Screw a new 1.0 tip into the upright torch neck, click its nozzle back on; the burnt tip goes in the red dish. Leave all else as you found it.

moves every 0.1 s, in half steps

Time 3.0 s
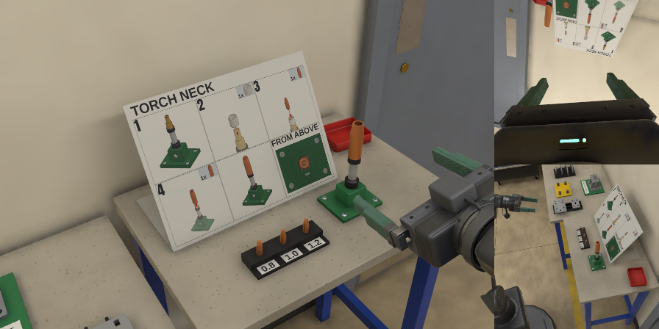C536 R544602380463521590414529458110e636541358

R502500501
R502502508496502502500
R503508518493508505496
R506516538483516509500
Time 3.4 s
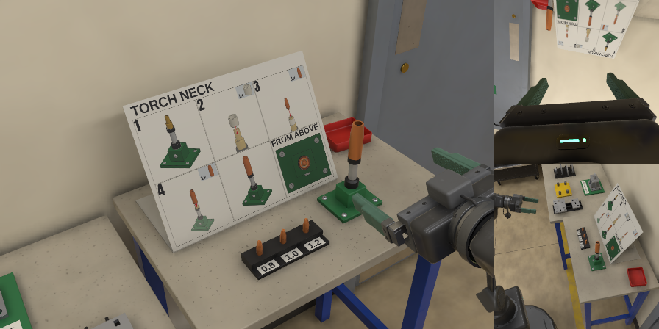C536 R545604382466524591412525460110e636541358

R507526555475522516492
R510534570466530522500
R511542580460538525487
R513544581459542527500
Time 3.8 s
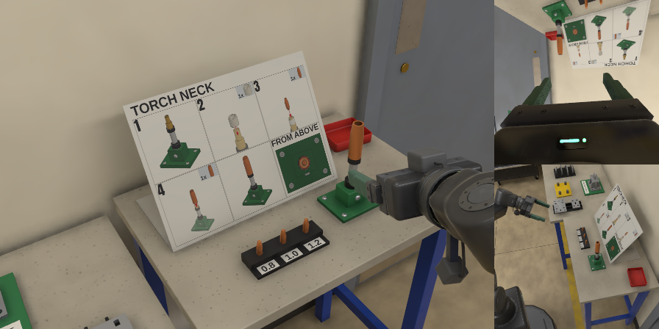C536 R546612398482544588402501480097e634541362

R513542577460542530496
R515540571461542531500
R517538567463544532497
R517536563466544531500
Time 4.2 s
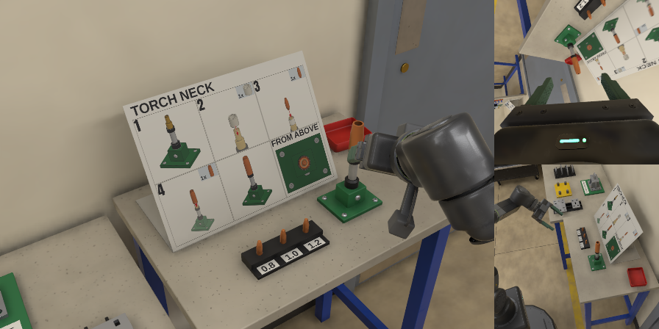C536 R549621413497565576404477515090e632541368

R514534559468546532496
R514530556469548533500
R513526554471548534496
R514522552473548535500
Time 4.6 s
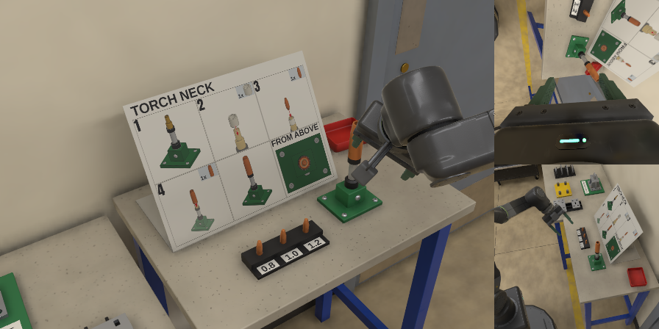C536 R552628425503580559424463554082e631542374

R512520551473548535496
R510518550473548535500
R509514549476548534496
R506510550477550533500
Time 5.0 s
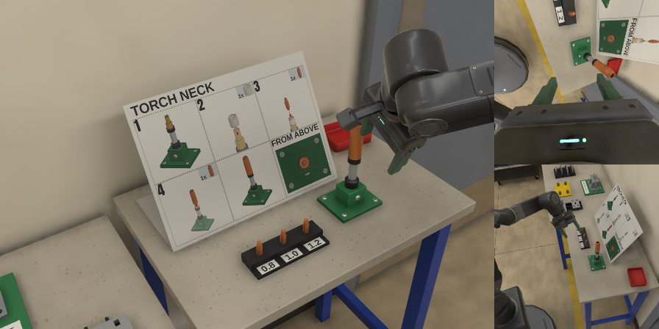C536 R553631436499591542460461583074e632542380

R506506550477550533497
R505504551477550535500
R507500552479550536496
R506496554480552535500
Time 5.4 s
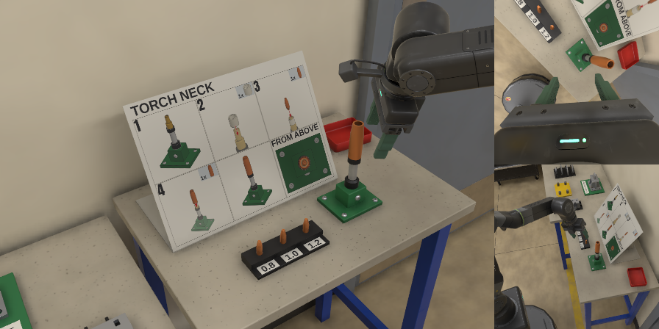C536 R554632448488595529504472596067e633542385

R505494556479550532497
R502500557479548532500
R502506557483544529497
R500512553486538524500
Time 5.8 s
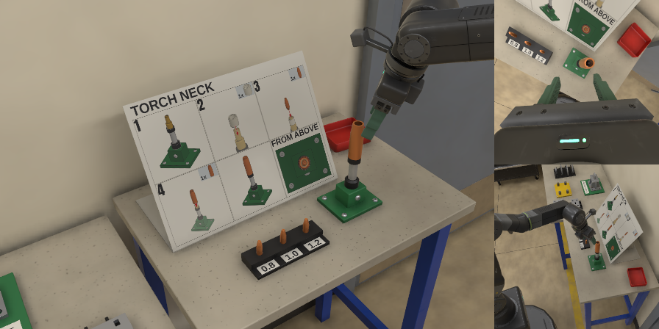C536 R554633460475594521542491590061e634542391

R496516546489530519500
R496518535492520514500
R497514521497512510500
R498506511499506506500
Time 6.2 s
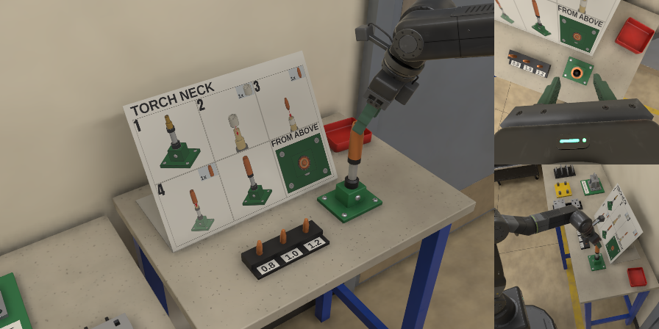C536 R553637467469593520554500584061e632544396

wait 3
R503498499
hold
R504496498
R504496498
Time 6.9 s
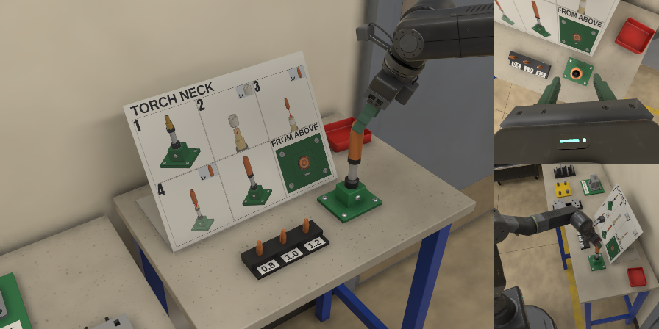C536 R553637467469593520554500584061e632544396

hold
hold
R500504500500502500497
R500510500500502500494
R497522501500500500500
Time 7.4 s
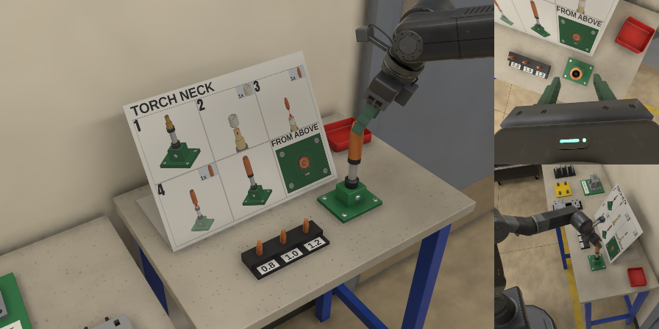C536 R553638467469593520555500583059e631544396

R494530503500500500490
R491540504
R490544506500500500496
R491542504
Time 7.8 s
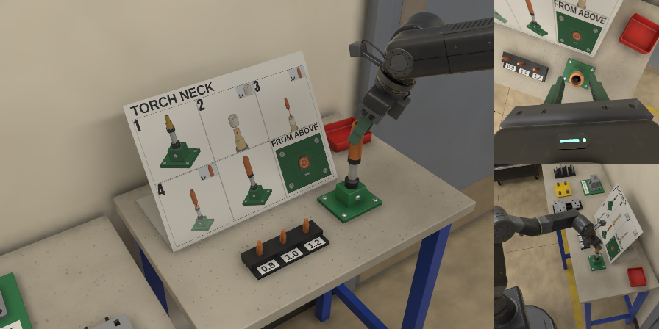C536 R551646468469593520555500583045e627547399

R493534505
R496524502
R497514501
hold
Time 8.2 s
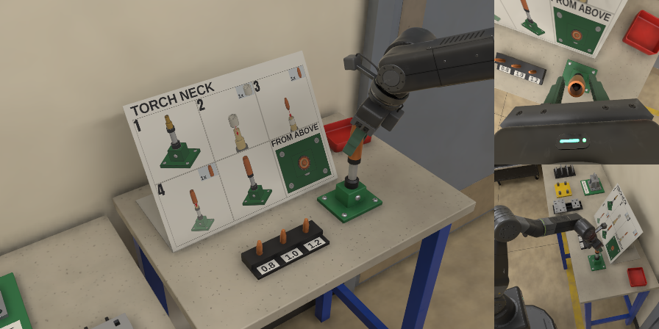C536 R549652469469593520555500583045e623549401

hold
R503498499500500500460
R503498499500500500460
R503498499500500500460
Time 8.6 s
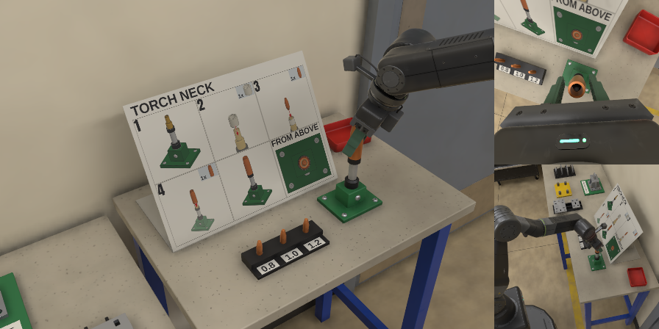C536 R549652469469593520555500583041e623549402

hold
R501498498502500501470
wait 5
R501496498
R501494498
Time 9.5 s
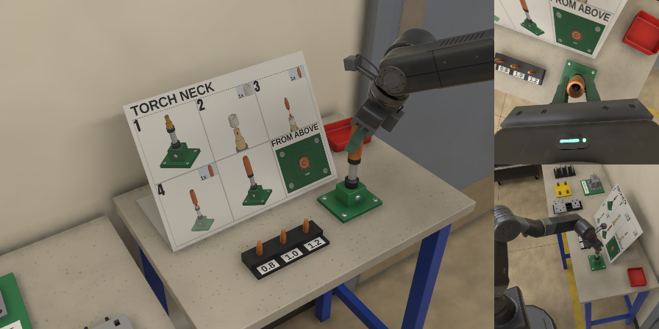C536 R549652469469593521555500583026e624549401

R501486498
R501476498
R501458498
R503442499
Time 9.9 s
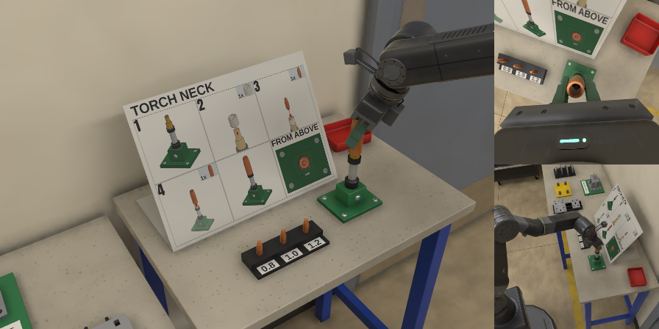C536 R549647469469593521555500583026e625548401

R503436499
R503438499
R501440498
R501442498
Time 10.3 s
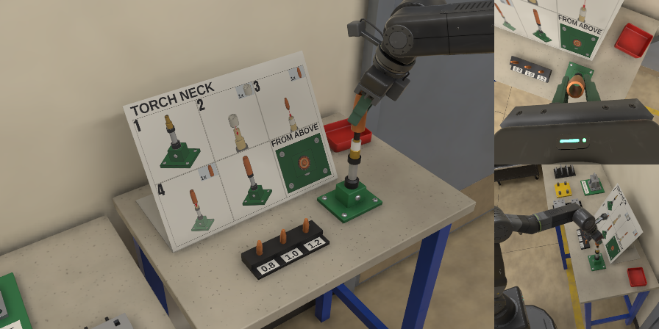C536 R549634469469593521555500583026e629545398

R503458499
R503472499
R503486499
hold
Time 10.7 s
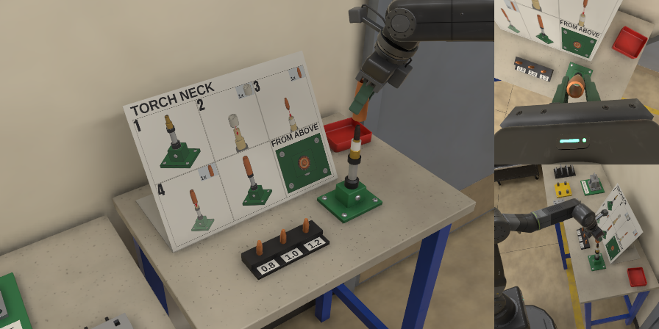C536 R549629469469593521555500583026e631544397

hold
hold
R509498505
R520500514500502500500
R536502525499506502500
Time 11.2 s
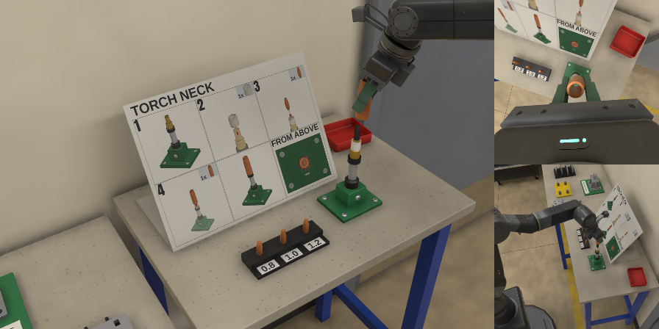C536 R552630471469593521556500583026e632544397

R550506533500510500500
R561516542500512500500
R564530546500512500500
R560548544500514500500
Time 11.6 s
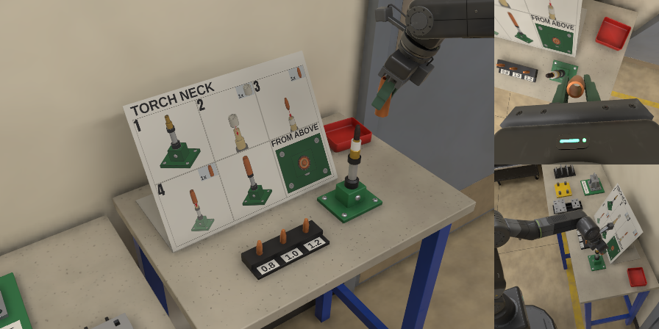C536 R564635481471593523563501578026e635544400

R554564538501514498500
R547576531501514498500
R539582525500512500500
R530588520500510500500
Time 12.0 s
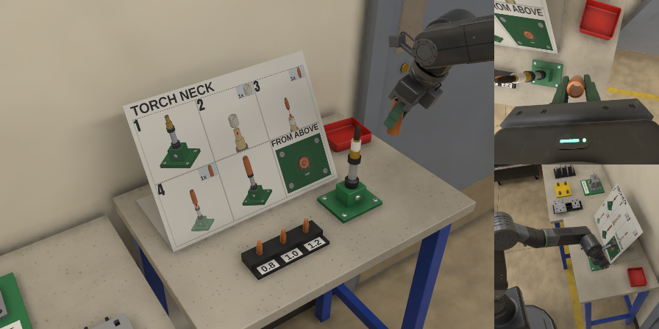C536 R574652487473593526570500571026e633547406

R523590513500506500500
R514592508
R508592502502502501500
R504584500
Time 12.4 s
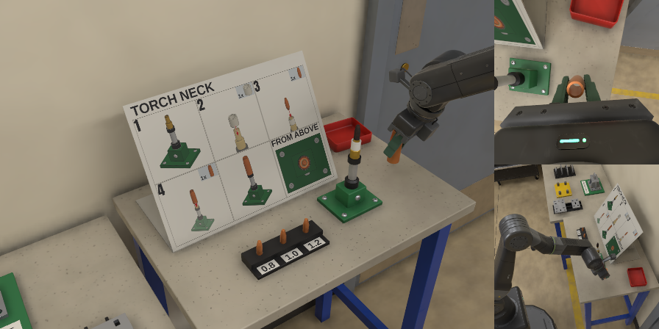C536 R576673489474593526572500570026e626553415

R504572500
R504552500
R504534498
R502518497
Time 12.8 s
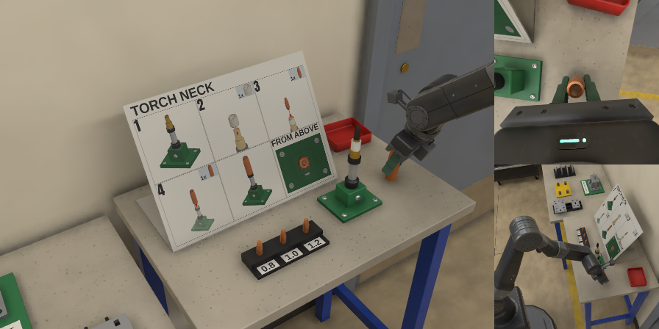C536 R577683489474593527572500569026e621558420

R501508498
hold
hold
R500502500500500500524
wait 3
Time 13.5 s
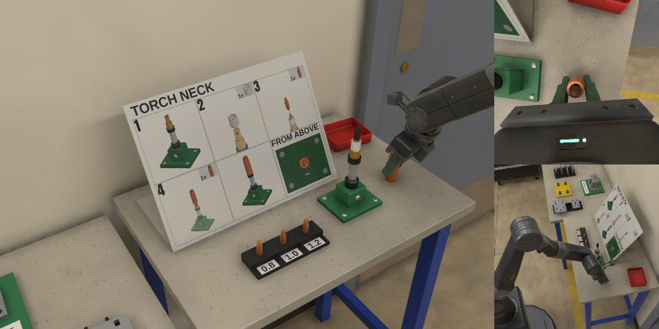C536 R577684489474593526572500570033e621559421

hold
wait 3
R501498498
hold
R499498497
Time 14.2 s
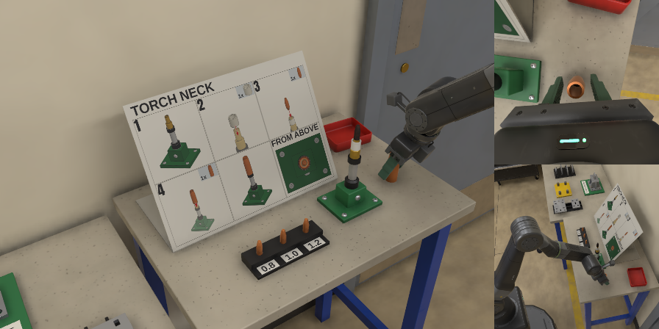C536 R576684490474593527572500570050e620559421

hold
hold
hold
R502488497
R505474496499504502500
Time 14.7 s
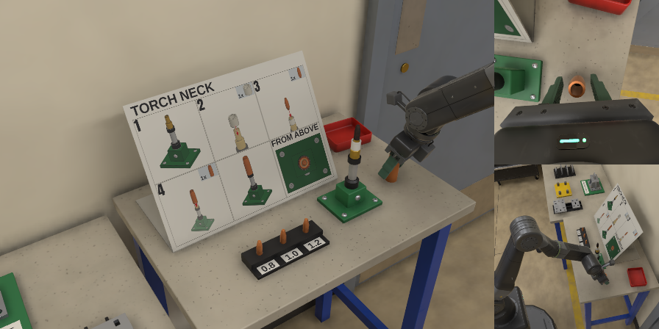C536 R576682489474593527572500569050e621558421

R507452492496508502500
R506434490495510501497
R502414489494516503500
R496406491491522504500
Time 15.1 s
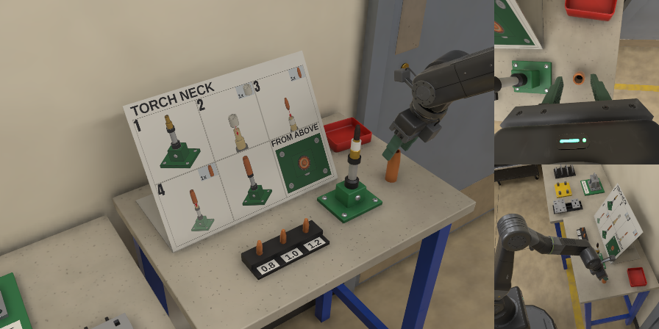C536 R577667487474593525579505561050e627552414

R491404492488528505500
R486406492486532504500
R482410492485532503494
R479418488485532503491
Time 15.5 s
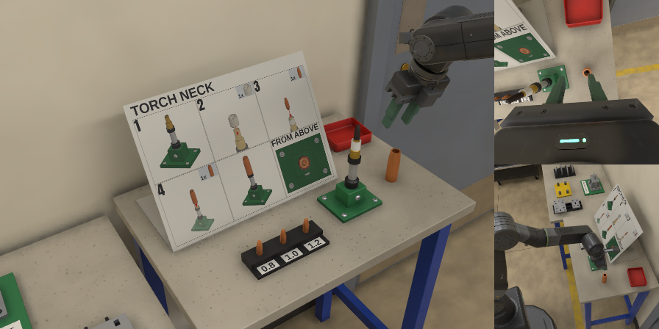C536 R573647486477595521591512541038e632547407

R473432482484532500500
R468444475483532497500
R463458467483530493500
R459468463483530493496
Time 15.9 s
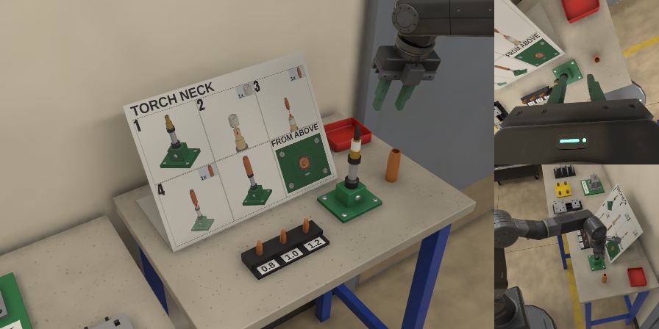C536 R566636480485598514598513516034e631547405

R457476462483532490500
R459482463483532490500
R459490463487530490500
R463498465489530491496
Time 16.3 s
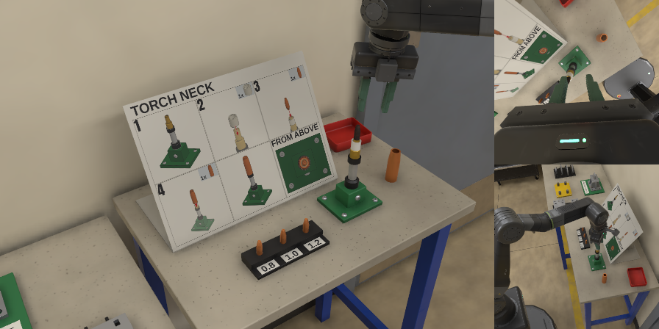C536 R557633472495600506599506492030e623550405

R470510469489530491500
R476522477491528492500
R484532484493522496500
R492536491497518498500
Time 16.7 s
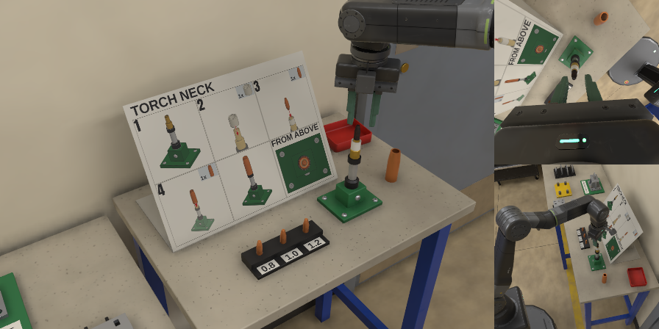C536 R552639468500600500596500472030e617554406

R499536495498514499500
R501532498500510500500
R503524499502508501500
R501514498
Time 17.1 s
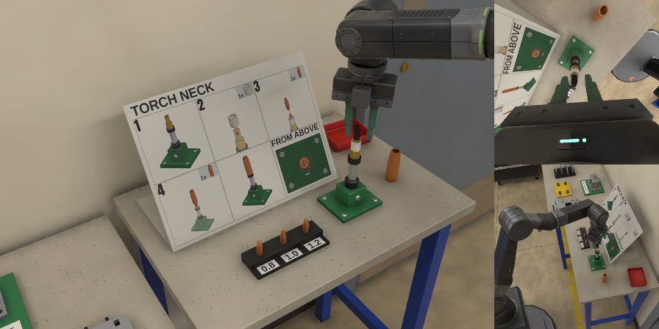C536 R551645468500600500594500465030e615555407

R501506498500502500500
hold
hold
R503498499499500502470
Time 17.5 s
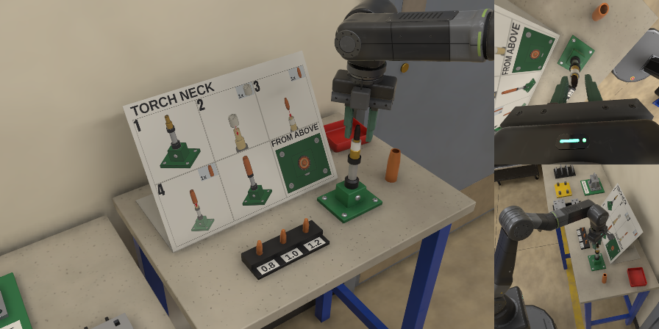C536 R551646468500600500594500465030e614556407

hold
hold
hold
hold
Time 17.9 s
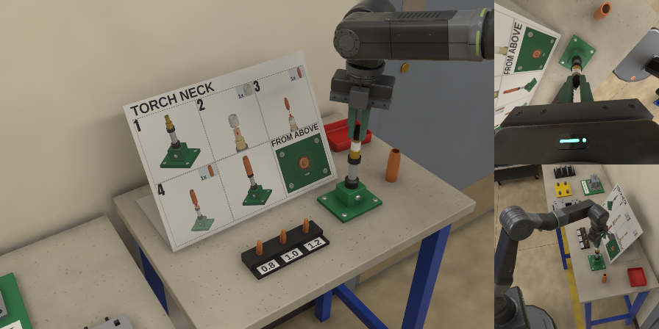C536 R550646468499600500594500465011e614556407

hold
hold
hold
R509498496501458498500
R509498496501414498500
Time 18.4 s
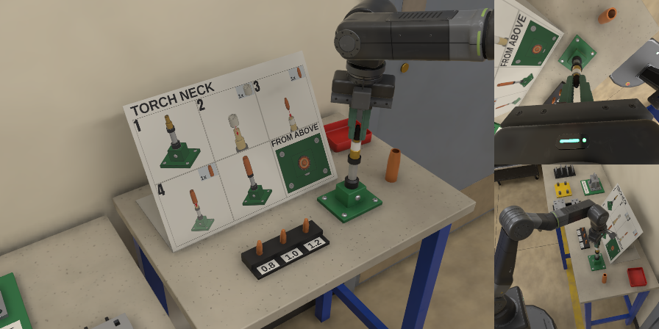C536 R551646468499600500599501485010e615556407

R508498498501396498500
R506498497499396497500
R506498497499396497500
R504496498500396500500
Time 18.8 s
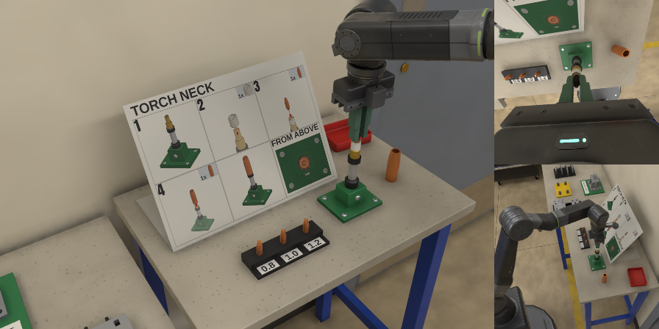C536 R551646468500600500581500558010e615556407

R504496498500394500500
R504496498500394500500
R502496497500396500500
R502496497500396500500
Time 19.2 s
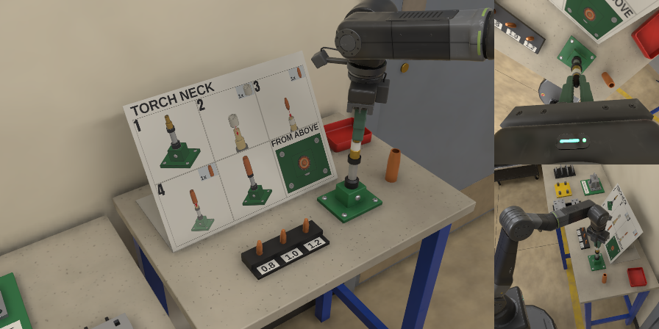C536 R551646468500600500518500598010e615556407

R500496496500396500500
R500496496500396500500
R500494496500394500500
R500494493500394500500
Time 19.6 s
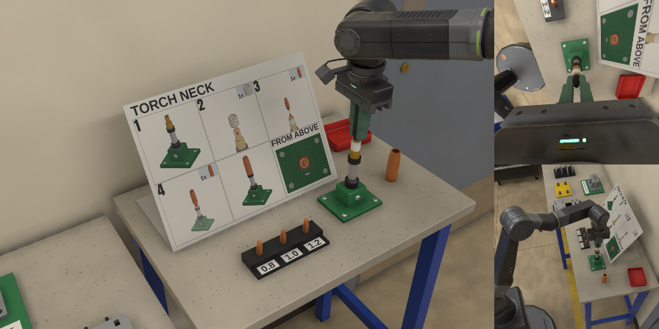C536 R551646469500600500444500583010e614556408

R500494493500394500500
R500494493500394500500
R500494493500396500500
R501494491500396500500
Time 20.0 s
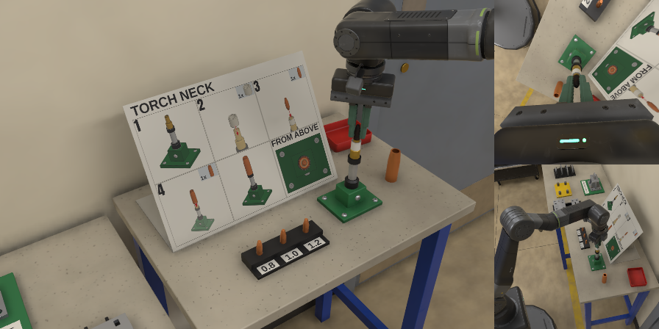C536 R551646469500600501404500529010e614556408

R501494491498394499500
R501494491498394499500
R502492492497396501500
R502492492498402499500
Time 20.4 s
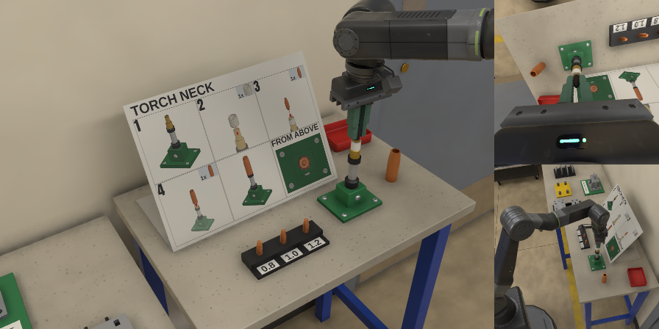C536 R550646469500600501416500446010e614556408

R502492492498438499500
hold
R504492493498496499500
hold
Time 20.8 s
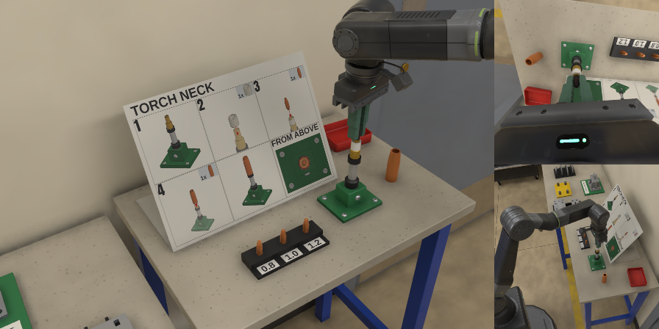C536 R550646469500600501427500432010e614556408

R504492493498498499512
hold
hold
hold
R502496497500508500500
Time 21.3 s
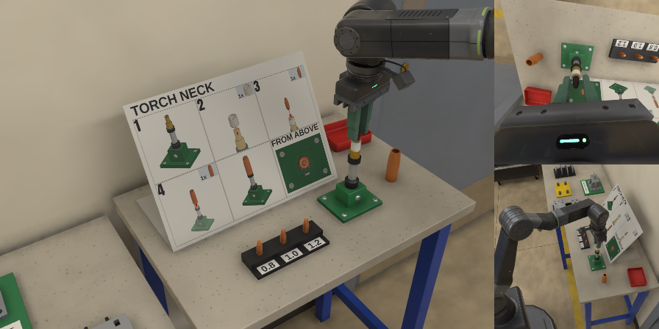C536 R551645468500600500427500431022e614556407

R500502500500546500500
R500500500499588502500
R502500501499608502500
R503498499498610499500
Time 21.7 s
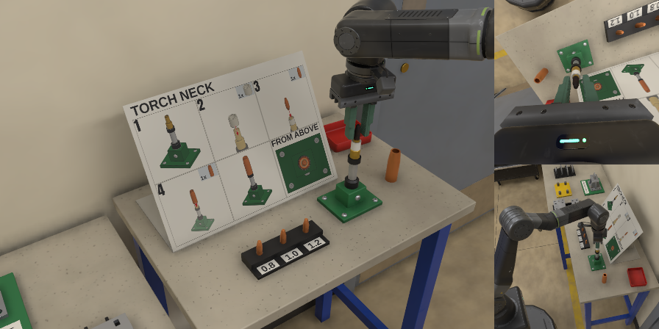C536 R550645468499600500402500479022e614556407

R503498499498610499500
R503498499500610500500
R503500499500610500500
R501500498500610500500
